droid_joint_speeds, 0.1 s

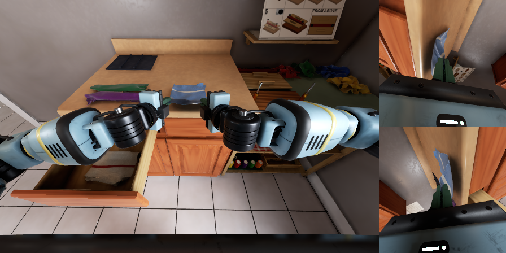R joints 116 35 -93 126 13 -75 2, 571 -51 975, 90 27 -34, -35 -1 -94, 2. L joints 100 39 -76 126 12 -72 -13, 581 82 973, 90 -28 -33, 34 -2 94, 2. Torso joints 358. Base. Head 0 49. Camera 209 0 1256, 66 0 -75, 0 -100 0

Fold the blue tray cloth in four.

[0.32, -0.01, 0.32, -0.13, 0.93, 0.01, -0.27, 1.00, 0.36, -0.07, 0.26, -0.11, 0.92, -0.22, -0.21, 1.00, 0.000, 0.000, 0.000, 0.00, 0.00, 0.00]
